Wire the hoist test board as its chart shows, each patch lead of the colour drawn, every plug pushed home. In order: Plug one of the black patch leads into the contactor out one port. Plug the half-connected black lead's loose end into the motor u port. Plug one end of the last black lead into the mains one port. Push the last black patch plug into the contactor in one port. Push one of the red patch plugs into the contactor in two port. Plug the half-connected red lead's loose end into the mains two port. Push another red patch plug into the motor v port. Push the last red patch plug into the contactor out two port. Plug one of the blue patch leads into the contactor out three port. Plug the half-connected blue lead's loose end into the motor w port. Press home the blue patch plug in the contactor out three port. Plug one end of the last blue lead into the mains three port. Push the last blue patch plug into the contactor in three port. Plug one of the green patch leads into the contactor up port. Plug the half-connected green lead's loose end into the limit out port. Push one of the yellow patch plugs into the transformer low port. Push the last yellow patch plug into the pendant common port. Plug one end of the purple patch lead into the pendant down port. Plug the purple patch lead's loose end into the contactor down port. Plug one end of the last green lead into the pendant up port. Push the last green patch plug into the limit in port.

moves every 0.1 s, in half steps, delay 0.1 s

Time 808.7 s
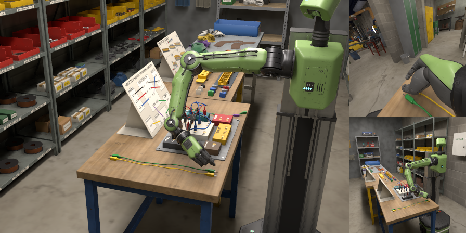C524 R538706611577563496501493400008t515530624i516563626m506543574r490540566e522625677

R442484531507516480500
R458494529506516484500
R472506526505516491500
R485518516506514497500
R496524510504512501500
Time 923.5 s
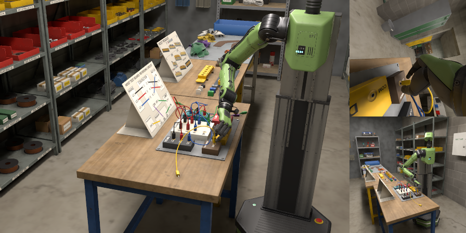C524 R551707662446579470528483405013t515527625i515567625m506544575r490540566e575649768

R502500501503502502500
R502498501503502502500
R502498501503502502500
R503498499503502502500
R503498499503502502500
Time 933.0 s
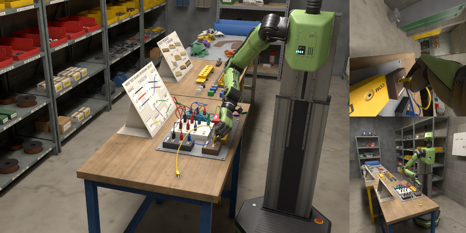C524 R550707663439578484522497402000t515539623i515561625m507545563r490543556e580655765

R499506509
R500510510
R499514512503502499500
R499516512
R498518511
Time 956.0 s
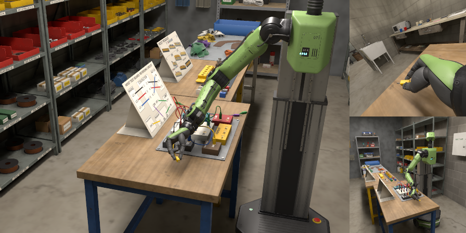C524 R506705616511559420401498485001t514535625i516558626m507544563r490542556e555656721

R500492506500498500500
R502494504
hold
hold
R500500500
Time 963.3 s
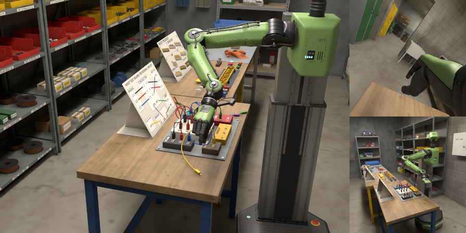C524 R530679598487595472462470413013t515527624i515567625m506543574r490540566e525604695

R497502500499502493500
R497504500498504488500
R496504498498506486500
R496504498498506486500
R496504498500508484500
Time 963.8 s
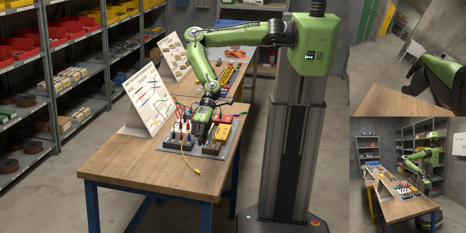C524 R530679598495596472457472414013t515527624i515567625m506543574r490540566e524600692

R496502498500510484500
R497500497500510484500
R499500496500510484500
R497502497500510484500
R494508499499510483500
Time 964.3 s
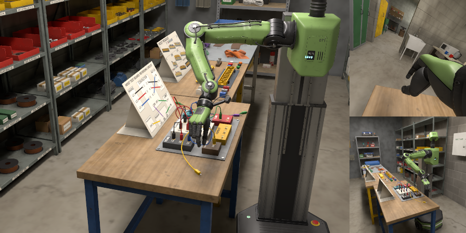C524 R530680597506596471446479418013t515527624i515567625m506543574r490540566e523594687

R490514503498508478500
R484520506498506476500
R479522509499506474500
R479524515498504473500
R478526521497502471500
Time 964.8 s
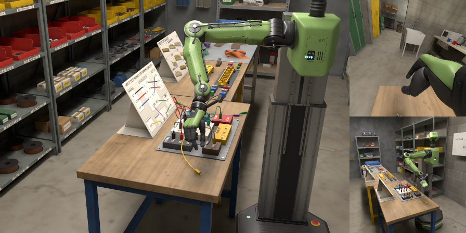C524 R526684598524592469438490422013t515527624i515567625m506543574r490540566e524596688

R478526526497500469500
R476526533497500469500
R475528539496500470500
R477526545494500471500
R481526549494502471500
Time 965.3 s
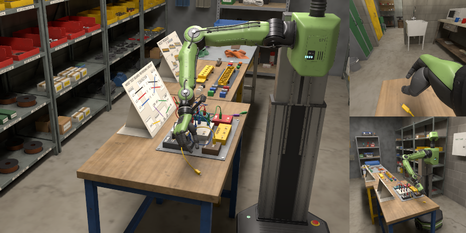C524 R521691607548581466437505423013t515527624i515567625m506543574r490540566e525604696

R485526554493504472500
R488532554492508475500
R493536550492510481500
R499542543493514488500
R504546530495516494500
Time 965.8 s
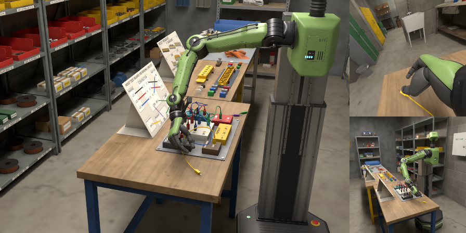C524 R518699620562566457434514426013t515527624i515567625m506543574r490540566e530617707

R508544516497518500500
R511538507500516503500
R508526501501512504500
R506518498504508505500
R503510497503506503500
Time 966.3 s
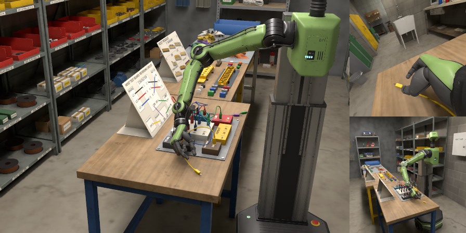C524 R520708623555566448425512435013t515527624i515567625m506543574r490540566e535626712

hold
hold
hold
hold
hold
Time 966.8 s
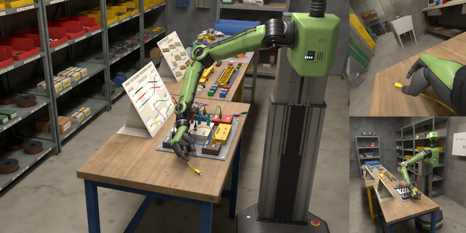C524 R520709622554566448424512437013t515527624i515567625m506543574r490540566e535627712

R503500497
R505502493500502503500
R506504492499504506500
R508504491501504507500
R508506491502504506500
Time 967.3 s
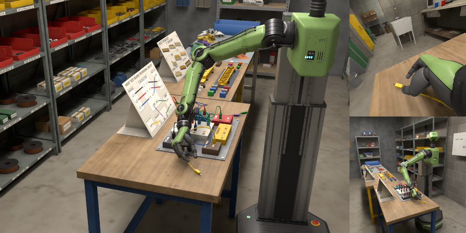C524 R521710621550568447422510438013t515527624i515567625m506543574r490540566e536628713

R508506491502504506500
R505508491501504507500
R506508492501506507500
R509508492501506507500
R508508491501506507500
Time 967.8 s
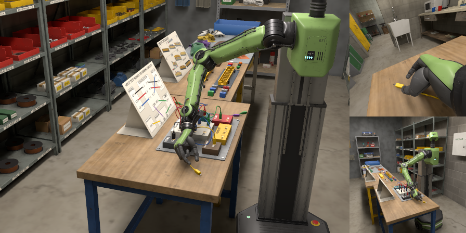C524 R523712619544572446419506442013t515527624i515567625m506543574r490540566e538632713

R508508491499506506500
R508508491499506506500
R508508491
R509506492498504504500
R511506491
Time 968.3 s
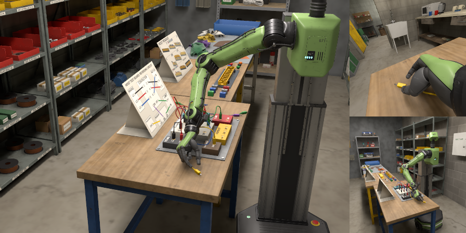C524 R525714616539573444416502445013t515527624i515567625m506543574r490540566e542637714

R511506491498502501500
R509508489497502500500
R509506489496500498500
R508506491496500498500
R505508493
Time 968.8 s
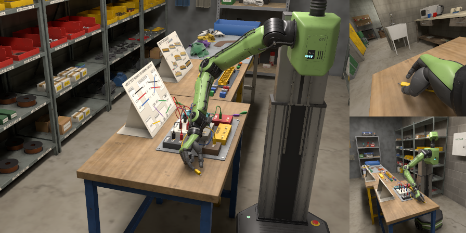C524 R527716614538572441416501446013t515527624i515567625m506543574r490540566e546642714

R503510497497500500500
R500510500
R498506501496502498500
R498506501
R498506501497502500500
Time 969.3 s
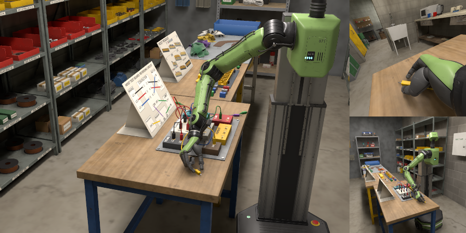C524 R527718613538570440415501447013t515527624i515567625m506543574r490540566e547645714

R500506500497500500500
R500506500497500500500
R498504501497500500500
R501502502
R501502502497500500500
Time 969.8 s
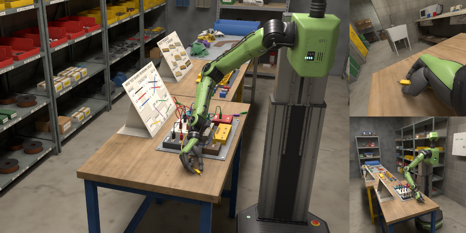C524 R527719613539569438416500447013t515527624i515567625m506543574r490540566e548646713

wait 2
Rt500501500
Rt500505500i500496500
hold
Rt500505500i500495500
Rt500505500i501495500
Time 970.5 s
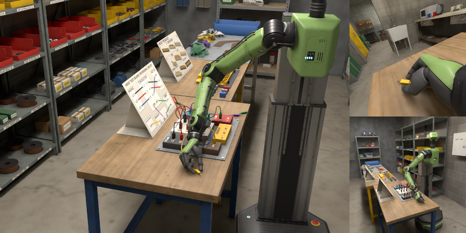C524 R527720613539568438416500446008t515531624i515564626m506543574r490540566e548646713

Ri501495500
Rt500504500i501495500
Ri500498500
Rt500507498i501493498m500500499r500500499
Rt501514495i502486495m500500497r500500497
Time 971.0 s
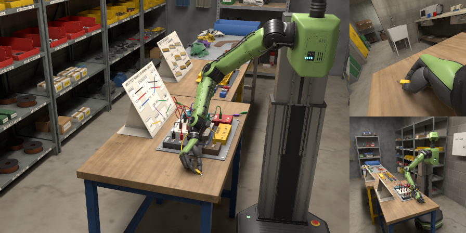C524 R527720614539568438416500446002t516534625i516560626m506543574r490540566e548646713

Rt501517493i502483493
Rt500509497i501490496m500500497r500500497
R502496499501502502500t501509497m500500497r500500497
R502492499m500500497
R502488499504500502500m500500497r500500497
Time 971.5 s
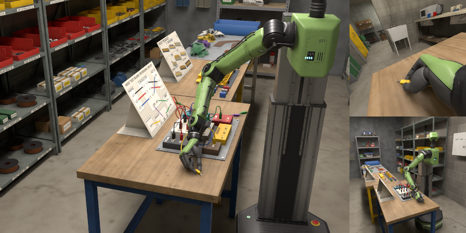C524 R527719613539569438415500447001t515535624i516558625m506544570r490540562e548646713

R504484499504498502500
R504484499506498501500m500500497r500501497
R500484500506498501500
R496484501506498501500
R494488505m500500497r500501498
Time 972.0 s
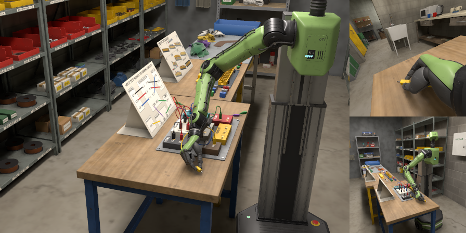C524 R527716613538571441416501446001t515535624i516558625m507544566r490541558e545641714

R490490506504498499500
R488490507503496497500
R490488506
R492486506500496497500
R497486505499494496500
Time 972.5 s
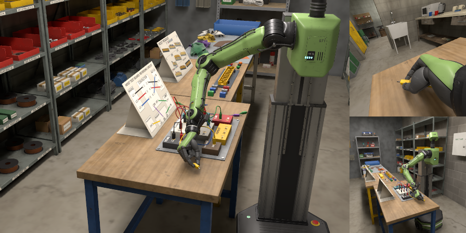C524 R525713615540572444417503444001t515535624i516558625m507544563r490542556e540635713

R498486504498494494500
R497486503496494495500
R497486503496492493500
R498484504496490493500
R498484504495490491500
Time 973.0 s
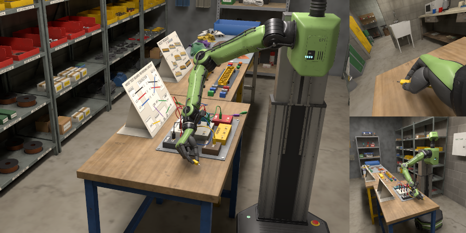C524 R524709616548569445421506439001t515535624i516558625m507544563r490542556e537630712

R497482505495492491500
R496484508495492491500
R496484508495492491500
R498488507498494491500
R497492505498494494500
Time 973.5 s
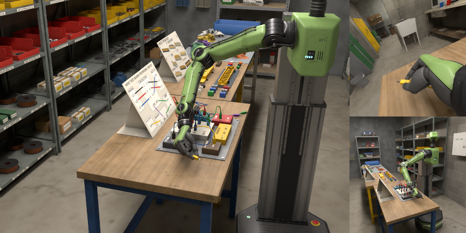C524 R524705618557562447427510433001t515535624i516558625m507544563r490542556e535626711

R498494504
hold
R500498500502500499500
hold
hold
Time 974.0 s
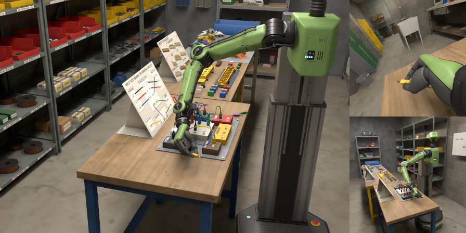C524 R523703619560561448428512431001t515535624i516558625m507544563r490542556e534625711

R508494494500496503500
R515488487501492507500
R523482481502488509500
R529478478502486509500
R535476476502482512500
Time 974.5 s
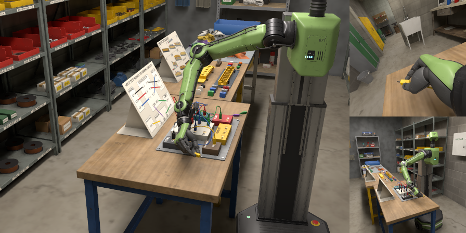C524 R527701616560564452432509427001t515535624i516558625m507544563r490542556e532622709

R540474477503480513500
R543474480505480512500
R546474483503480510500
R550476485502480512500
R551478486502480512500
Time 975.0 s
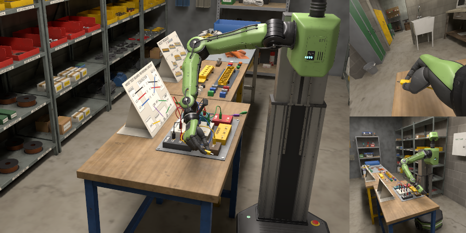C524 R538695611560571464445505416001t515535624i516558625m507544563r490542556e528613704

R551480489503480510500
R552480490503480510500
R555482494503480510500
R556482498503480510500
R557482502503480510500
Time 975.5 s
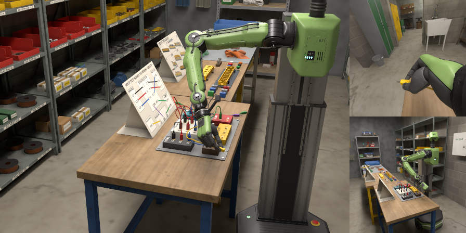C524 R551690609558578477461502408001t515535624i516558625m507544563r490542556e525605697

R556482505502480509500
R558484507502478509500
R557486509505478509500t502510497m500501499r500501500
R557486512505478509500t501509497
R558486514504480507500
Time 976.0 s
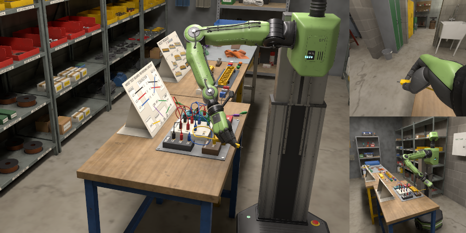C524 R566686611554584491479502402001t516535624i516558625m507545563r490543556e524597689

R559486518504480507500
R558488522504478507500i501491497
R555488525504478507500t501511497i502490497
R553488526505480506500t501510497i501491497
R547490526504482505500
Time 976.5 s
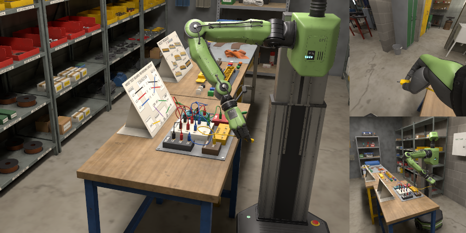C524 R581683617549587503498505400001t515535624i516558625m507545562r490543556e524590681

R539490522504484505500t501509497
R530492517503488503500
R520494512501492502500
R511498507
hold
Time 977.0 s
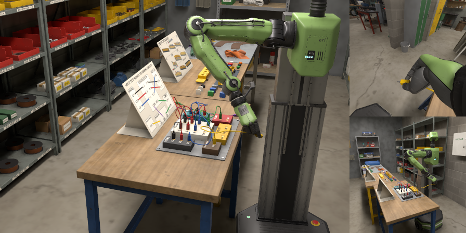C524 R589681622545589510508507401001t515535624i516559625m507545562r490543556e524587677

hold
hold
hold
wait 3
B498500496
B494500485
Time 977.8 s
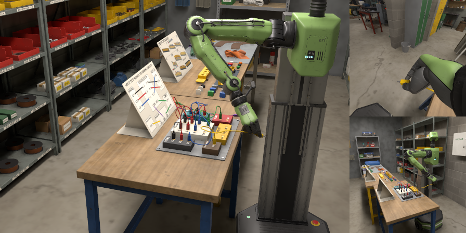C524 R589681623546588510508507401001t515535624i516559625m507545562r490543556e524587678

B487500470
B481501456
R500498506 B476501446
B473501440
R500500500 B471501436
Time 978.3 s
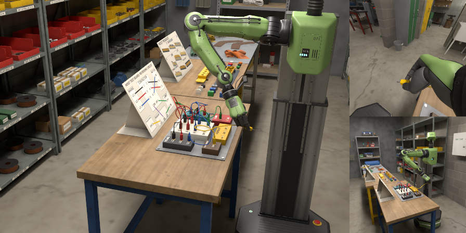C524 R578681646547588501490507401001t515535624i516559625m507545562r490543556e525587712

B471501435
B473501439
B477501446
B482500459
R500500496502500501500 B489500473
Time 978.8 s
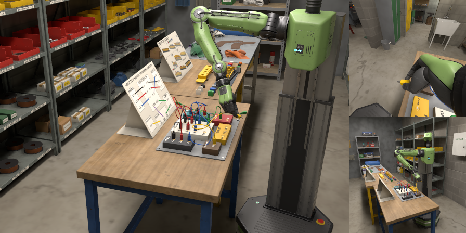C524 R572681676546588491469507405001t515535624i516559625m507545562r490543556e534588751

R501500494 B496500488
hold
hold
hold
hold
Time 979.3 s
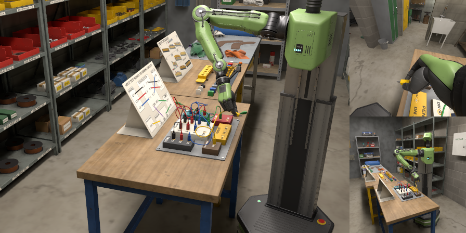C524 R572681678545589491467507406001t515535624i516559625m507545562r490543556e535587754

hold
hold
hold
hold
hold
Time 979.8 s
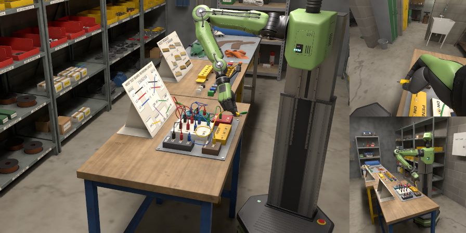C524 R572681678545589491467507406001t515535624i516559625m507545562r490543556e535587754

hold
hold
hold
R500500500500496504500
R501500503497492510500
R502500501496488513500
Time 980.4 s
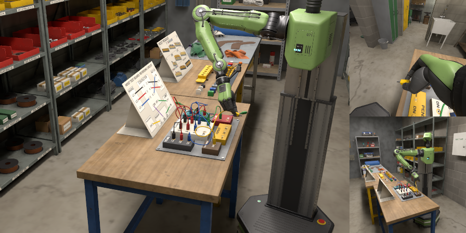C524 R572681679543590492469506405001t515535624i516559625m507545562r490543556e535587754

R502498501495486515500
R501496498495484520500
R501494498495482520500
R500492496493480519500
R501490494492482516500
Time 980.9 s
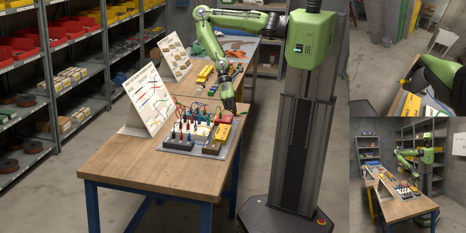C524 R572680678529595492484497401001t515535624i516559625m507545562r490543556e535587755

R502490492493482514500
R501490494493482514500
R502494496491480518500
R502500501490480520500
R504504506491478522500
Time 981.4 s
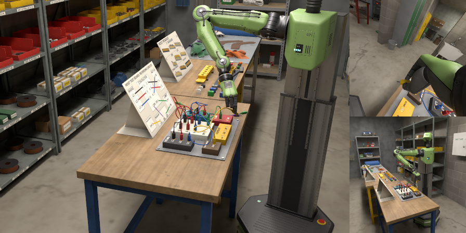C524 R571679677515598489502488401001t515535624i516559625m507545562r490543556e536589757

R503508508491478522500
R504510511490478524500
R504510511490478524500
R504510511490478526500
R504510511491478527500
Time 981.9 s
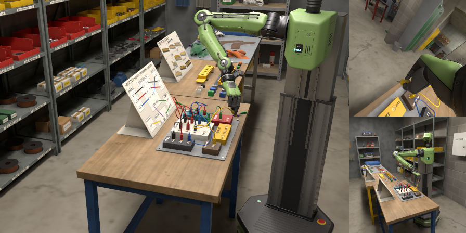C524 R571681679496598481525483405001t515535624i516559625m507545562r490543556e539596765

R504510511491478527500
R504510511491480527500
R504510511493480528500
R504510511492480530500
R504508511492480530500
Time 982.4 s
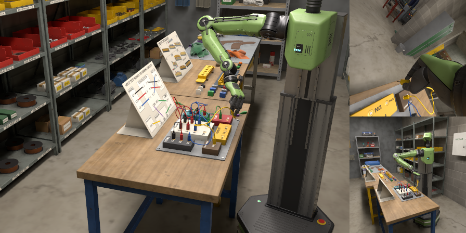C524 R571684682476593472547485413001t515535624i516559625m507545562r490543556e545604773

R504508511492480530500
R502508510494482530500
R502508510494484530500
R503506508496484531500
R500506509496486531500
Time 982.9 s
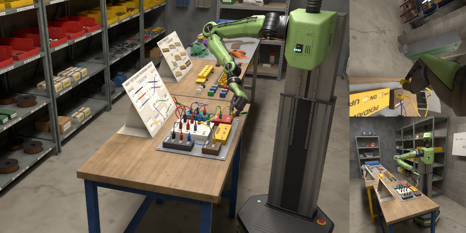C524 R571685684457582461563496422001t515535624i516559625m507545562r490543556e554613782

R498506508496488531500
R496508509498492532500
R492508507497500530500
R488512505498508526500
R485514504497516514500
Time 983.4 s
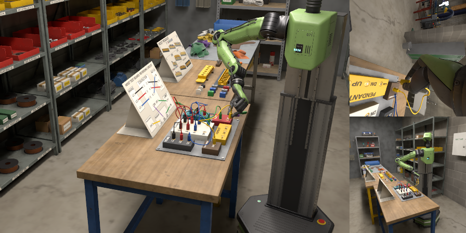C524 R569687686438566458564512424001t515535624i516559625m507545562r490543556e571627791

R484516501496524503500
R485516499496528494500
R487518496496528489500
R489518495495528487500
R491522496494528486500
